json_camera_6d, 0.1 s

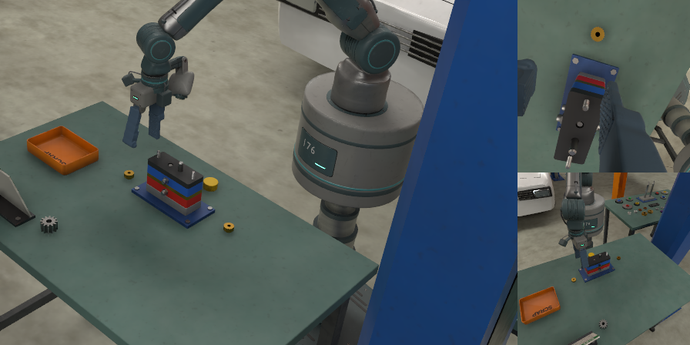R -265 -98 1898, -11 81 58, 63 -39 67, 68. Base. Camera 1170, 12 -82 -56
{"arm": {"position": [-0.265, -0.098, 1.898], "rotation": [-0.770, -0.435, 0.466, 0.628, -0.393, 0.672], "gripper": 0.068}, "base": [0.000, 0.000, 0.000]}

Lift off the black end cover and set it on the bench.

{"arm": {"position": [-0.220, -0.090, 1.873], "rotation": [-0.770, -0.435, 0.466, 0.632, -0.422, 0.650], "gripper": 0.068}, "base": [0.000, 0.000, 0.000]}
